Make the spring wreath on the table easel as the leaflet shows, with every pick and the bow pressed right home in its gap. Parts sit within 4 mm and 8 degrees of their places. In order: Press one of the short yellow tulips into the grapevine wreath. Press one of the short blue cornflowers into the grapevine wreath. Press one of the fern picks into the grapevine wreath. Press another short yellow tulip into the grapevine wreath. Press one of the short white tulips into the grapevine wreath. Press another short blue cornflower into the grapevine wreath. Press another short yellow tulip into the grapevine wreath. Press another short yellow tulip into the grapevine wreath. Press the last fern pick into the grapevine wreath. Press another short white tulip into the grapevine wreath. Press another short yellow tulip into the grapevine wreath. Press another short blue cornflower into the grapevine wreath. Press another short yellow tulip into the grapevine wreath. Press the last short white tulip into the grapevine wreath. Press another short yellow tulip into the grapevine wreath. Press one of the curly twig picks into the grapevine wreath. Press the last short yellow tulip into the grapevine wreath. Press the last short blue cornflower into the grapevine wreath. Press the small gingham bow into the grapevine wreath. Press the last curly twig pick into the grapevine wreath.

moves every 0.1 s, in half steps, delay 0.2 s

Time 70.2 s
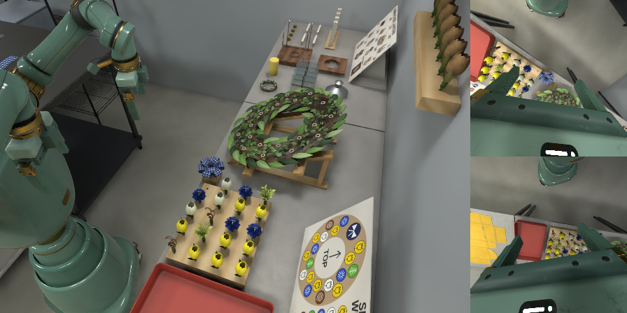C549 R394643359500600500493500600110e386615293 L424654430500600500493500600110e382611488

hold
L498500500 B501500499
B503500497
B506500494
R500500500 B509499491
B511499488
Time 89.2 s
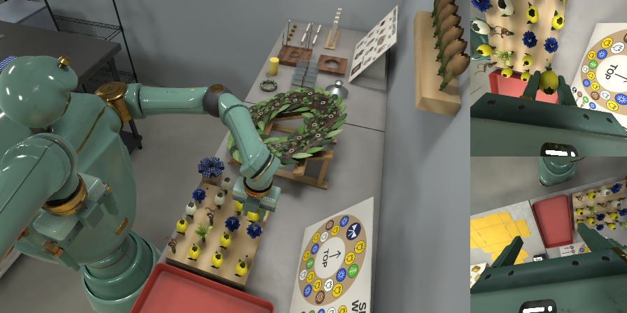C549 R429643318500600500534500594110e394615260 L508693363497600502594503467033e483647429

L528466579495500490500
L531468582496500488500
L531470584496500488500
L531468584497500486500
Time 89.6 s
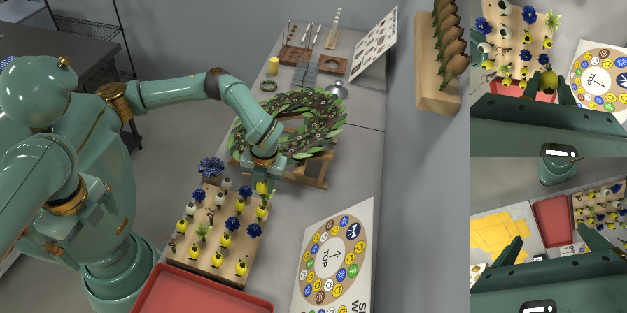C549 R429643318500600500534500594110e394615260 L515684379504600499594496467033e482643444

L530468581495500485500
L528468581495500485500
L527468583494500487500
L529472583496500488500
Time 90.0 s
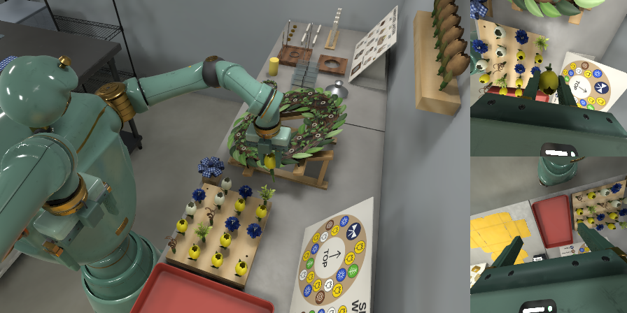C549 R429643318500600500534500594110e394615260 L521678396514599496593485467033e479643459

L531478584497500486500
L534482585497500486500
L534484585495500485500
L534486585496500488500
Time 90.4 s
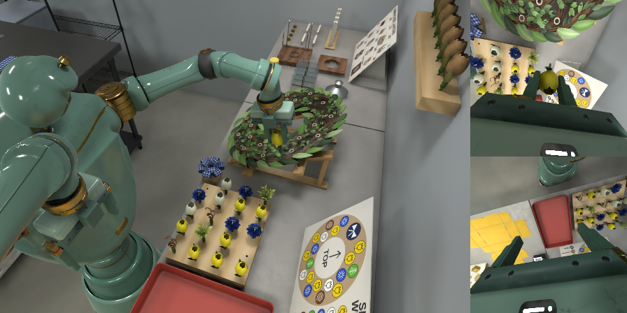C549 R429643318500600500534500594110e394615260 L527672414523597492591475468033e473644472

L533490585496500488500
L535492583497500490500
L537494584497500490500
L538494587496498492500
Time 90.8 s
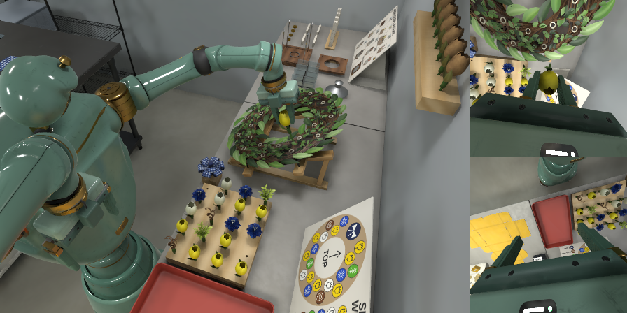C549 R429643318500600500534500594110e394615260 L535670432532594489589466469033e468648482

L538494587498498493500
L540496581
L541502573500500496500
L541512562
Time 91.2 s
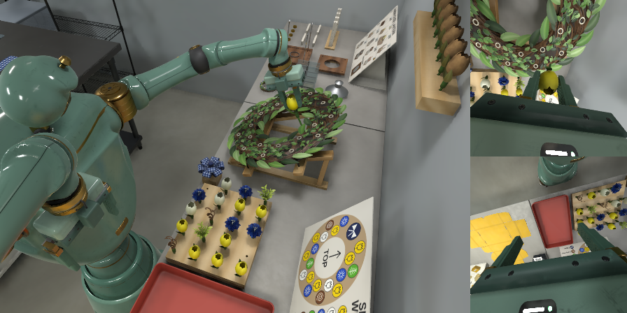C549 R429643318500600500534500594110e394615260 L543668449537592487587461470033e464649486

L538522548
L532530529
L526534516
L521532506
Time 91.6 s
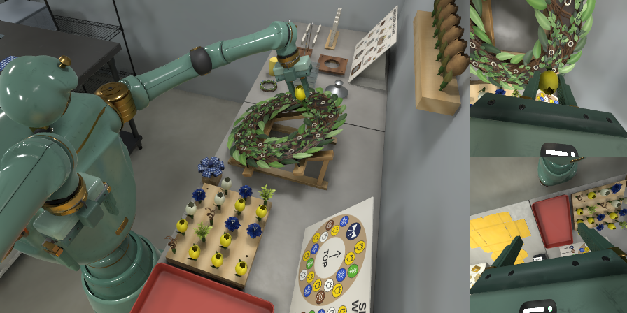C549 R429643318500600500534500594110e394615260 L551671463538591486586459470033e465650484

L516532502
L511522498
L505514498
L503506499
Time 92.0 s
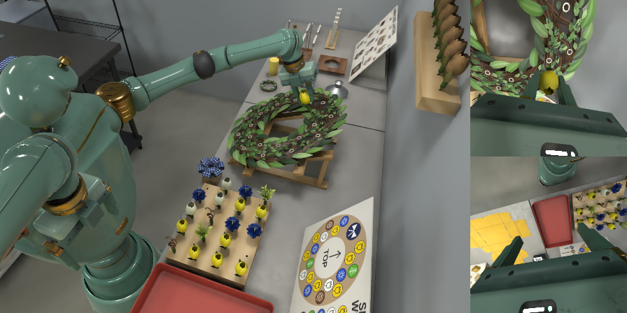C549 R429643318500600500534500594110e394615260 L556678465538591486586459470033e467652482

hold
hold
hold
L500500500501500503500
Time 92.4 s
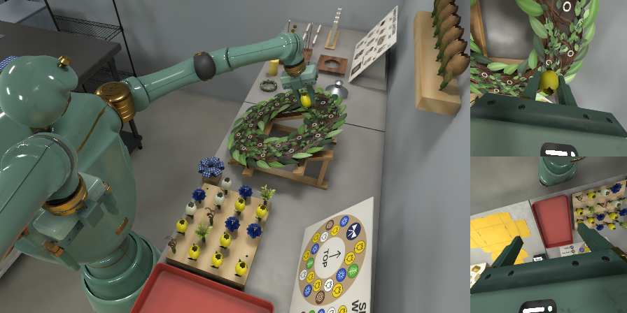C549 R429643318500600500534500594110e394615260 L557680465539591486586459470033e468653482

L501502498502500507500
L503506497501500509500
L503508499501500509500
L503508499
L503506499501500503500
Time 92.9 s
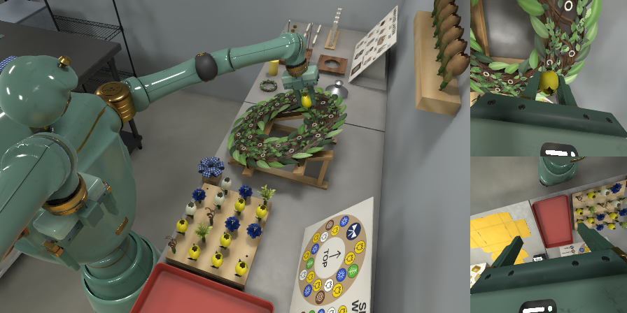C549 R429643318500600500534500594110e394615260 L557681464535593487588463470033e470653479

L503508497
L505508498
L504510500
L503510499
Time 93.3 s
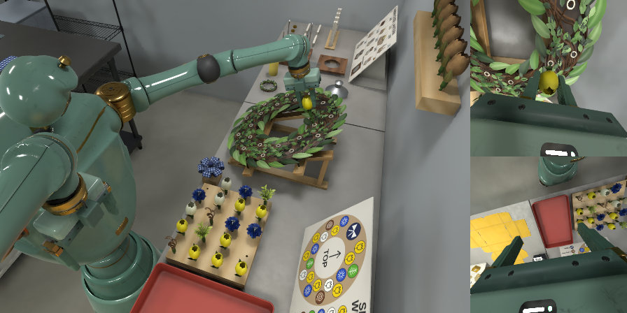C549 R429643318500600500534500594110e394615260 L558683464532594487589465469033e471652476

L503510499
L503510499
L503510499
L503510497
